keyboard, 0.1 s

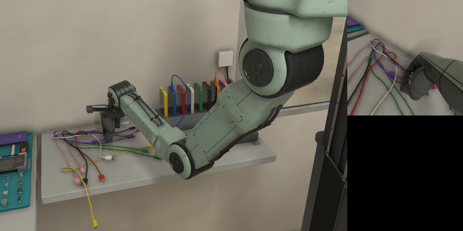R -246 752 1238, -12 99 -3, -28 0 96, 0, tips 23 48 128, 25 62 131, 8 54 76, -14 51 67. Camera 1612, 0 47 88, 100 1 0

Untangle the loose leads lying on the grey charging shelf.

> d5 r1 w2
